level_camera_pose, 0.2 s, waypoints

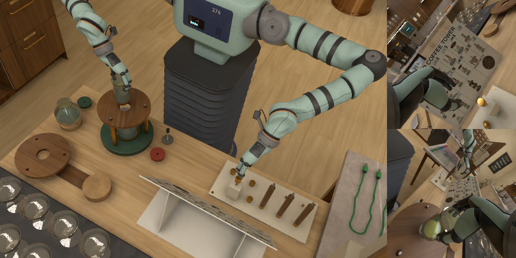R -180 822 819, -1 100 1, 73 1 -68, 50, tips 12 7 104, 18 69 106, 3 69 105. L 232 885 541, 0 100 0, 69 0 73, 30, tips 10 -18 104, 17 -61 106, 3 -61 105. Base. Camera 1115, 6 79 61, 100 -8 0
R455705455499600501573501432050t500500500i500500500m500500500 L558721385500600500569500573030t500500500i500500500m500500500 B500500500

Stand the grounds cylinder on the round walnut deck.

R456708454500600500573500431036t501521498i499485498m500493499 L558721385500600501569500573030m501500501
